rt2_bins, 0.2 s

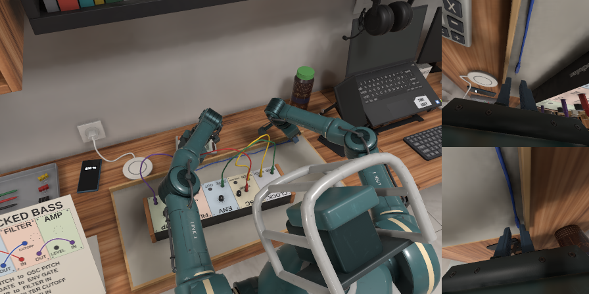R 627 -286 42, 7 -51 -86, 99 12 1, 18. L 598 167 68, -5 56 -82, -100 -8 0, 18. Base. Camera -149 272 919, 66 -22 -71, -32 -95 0

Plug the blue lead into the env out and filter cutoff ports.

0 127 128 126 128 128 128 212 128 128 128 128 128 128 212 128 128 128
